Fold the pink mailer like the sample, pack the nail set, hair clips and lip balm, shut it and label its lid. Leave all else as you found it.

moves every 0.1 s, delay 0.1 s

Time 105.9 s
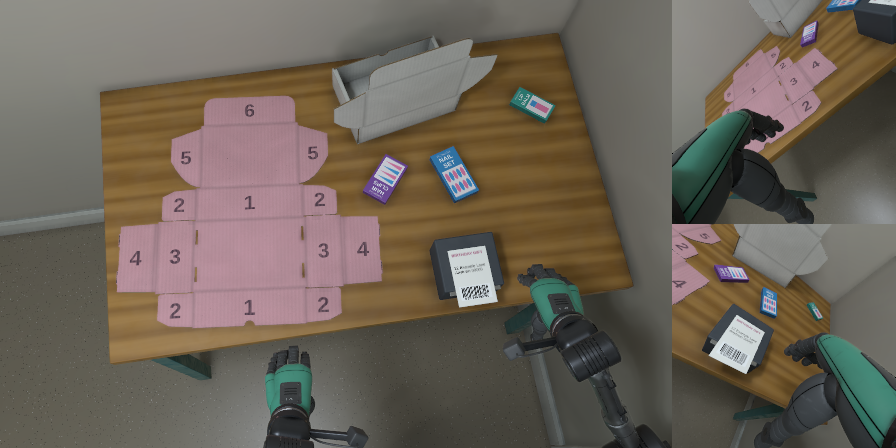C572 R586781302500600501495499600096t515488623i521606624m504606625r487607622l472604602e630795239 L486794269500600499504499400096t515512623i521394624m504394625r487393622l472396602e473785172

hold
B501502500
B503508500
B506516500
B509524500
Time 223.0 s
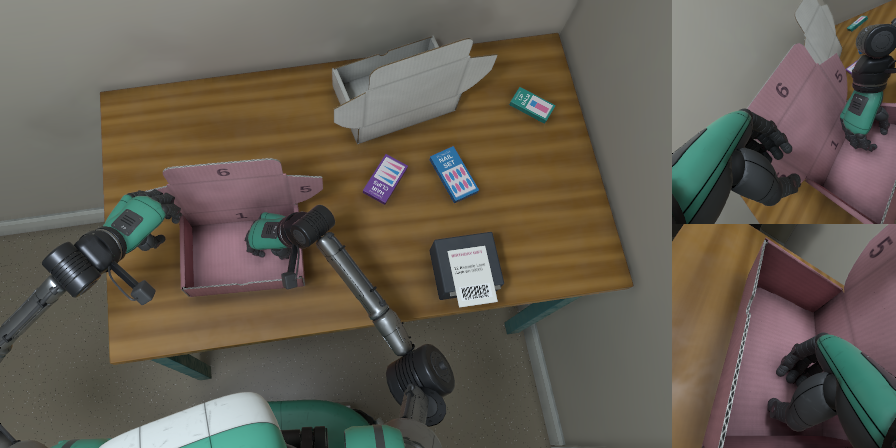C572 R468823341506600499403506525028t515525624i521569625m503568625r487569622l472571609e538794274 L428767336509598519452521415026t515474625i521433625m504433625r488432621l473431609e352766263

Rm501501501 L514468515503482499500
Ri501508503 L513472519503483499500
L513477525502484499500
L512487536501485499500
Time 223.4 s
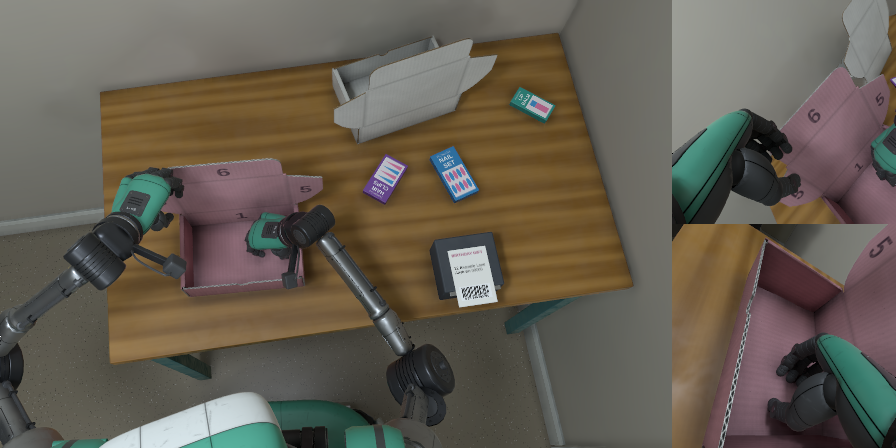C572 R468823341506600499403506525028t515525624i521569625m504569625r487569622l472571609e538794274 L434751343504597525479525405026t515474625i521433625m504433625r488432621l473431609e365759281

L510498547501487499500
Ri500508502 L506503538501492500500
L502503519
Rm500500501 L500502506500499500500
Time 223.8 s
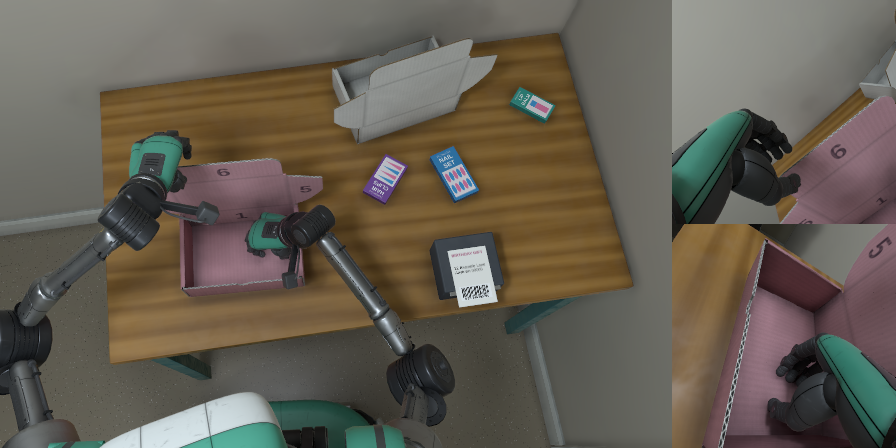C572 R468823341506600499403506525028t515525624i521569625m504569625r487569622l472571609e538794274 L438749358501596526495526404026t515474625i521433625m504433625r488432621l473431609e374757287

hold
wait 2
Ri501508502
hold
L501502503
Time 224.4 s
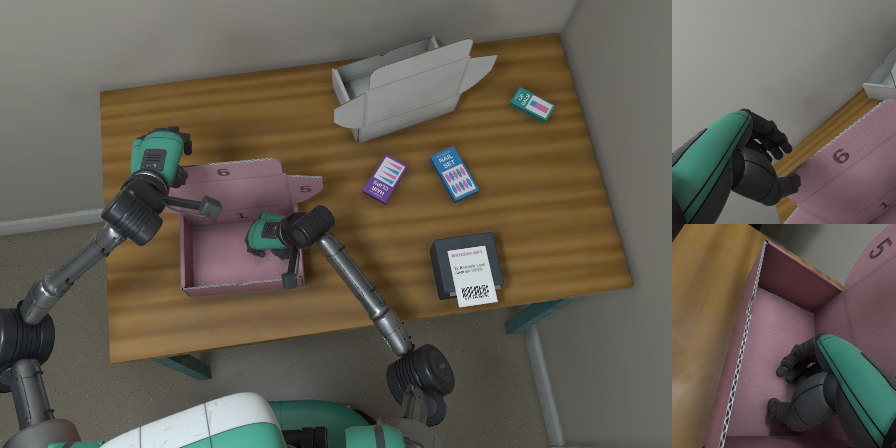C572 R468823341506600499403506525028t515525624i521568625m504568625r487569622l472571609e538794274 L438749358501596526495526404026t515474625i521433625m504433625r488432621l473431609e374757287

hold
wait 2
L499511503t500495500i500503500m500504500r500503500l500504500
L498520503t500494500i500504500m500505500r500504500l500505500
Ri501508502 L498524503t500494500i500505500m500505500r500504500l500505500
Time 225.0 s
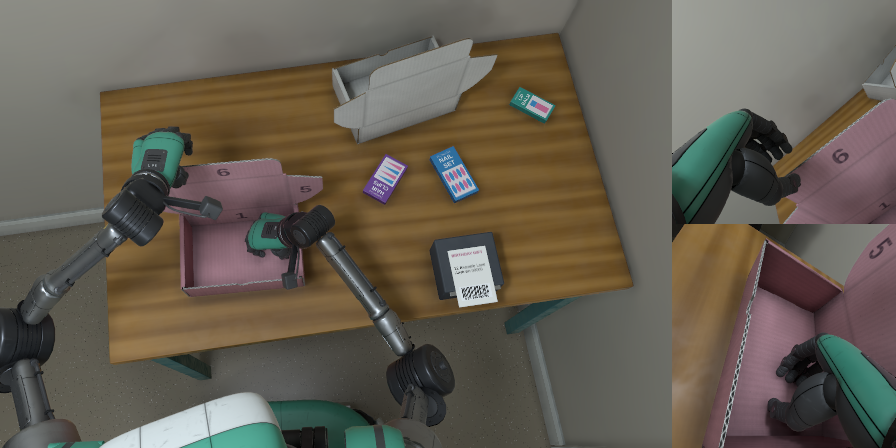C572 R468823341506600499403506525028t515525624i521568625m504568625r487569622l472571609e538794274 L438752358500596526495526404023t515472625i521434625m504434625r488434621l472433609e373759286

L499521503t500495500i500505500m500505500r500504500l500505500
Rm499501500 L499514502499500499500t500495500i500505500m500505500r500504500l500505500
L500506502t500495500i500505500m500505500r500504500l500505500
Lt500495500i500505500m500505500r500504500l500505500
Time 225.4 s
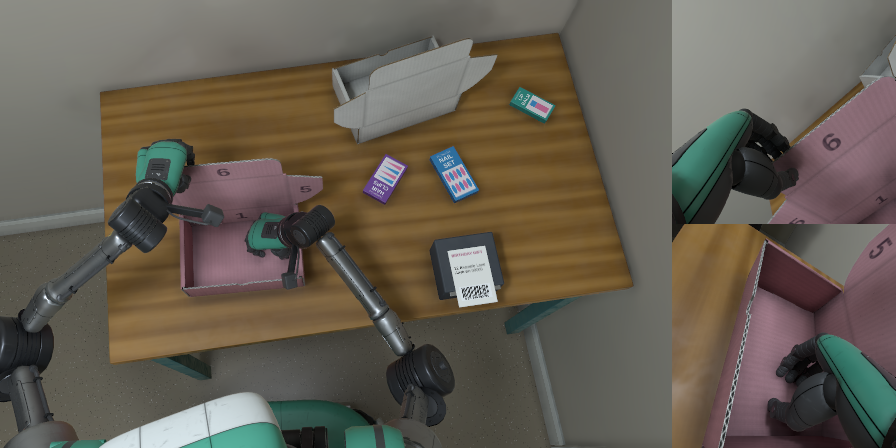C572 R468823341506600499403506525028t515525624i521568625m504568625r487569622l472571609e538794274 L437759358501597526495526404010t515465625i521440625m504441626r488439621l472439609e371762284

Lt500495500i500505500m500505500r500504500l500505500
Ri502508502 Lt500495500i500505500m500505500r500504500l500505500
Lt500495500i500504500m500505500r500504500l500504500
Lt500491497i500504498m500501499r500507500l500504500
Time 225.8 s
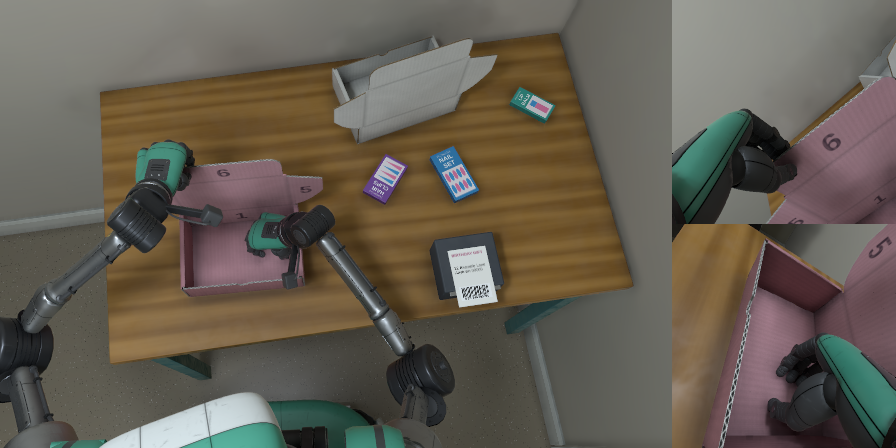C572 R468823341506600499403506525028t515525624i521568625m503569625r487569622l472571609e538794274 L437759358502597526495526404001t515461625i521444626m504446626r488444621l472445609e371762284

Rm501500500 Lt501483493i499508496m500503497
Ri501508502 Lt502477489i499511494m500505496
Lt502479490r500503499
Lt502479491i499513495m500506497r501504498l500501500
